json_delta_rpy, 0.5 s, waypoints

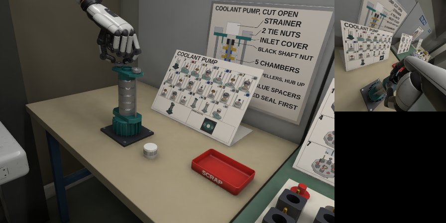R 532 -36 253, 1 -1 -100, 49 -87 1, 11, tips 20 43 155, 28 86 157, 9 64 89, -15 61 80, -31 59 72. Base. Camera 46 -711 457, 68 61 -41, 69 -72 7

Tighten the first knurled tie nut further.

{"arm": {"position": {"x": -0.5, "y": 1.8, "z": -0.7}, "rotation": {"roll": -0.1, "pitch": 0.4, "yaw": 23.7}, "grip": 0.11, "thumb": {"thumb_x": -0.3, "thumb_y": -2.5, "thumb_z": 0.0}, "index": {"index_x": -0.8, "index_y": 5.4, "index_z": 0.0}, "middle": {"middle_x": 0.0, "middle_y": -1.0, "middle_z": 3.0}, "ring": {"ring_x": 0.0, "ring_y": -1.0, "ring_z": 2.0}, "little": {"little_x": 0.0, "little_y": -1.0, "little_z": 2.0}}, "base": {"forward": 0.1, "left": 0.0, "turn_left": 0.0}}
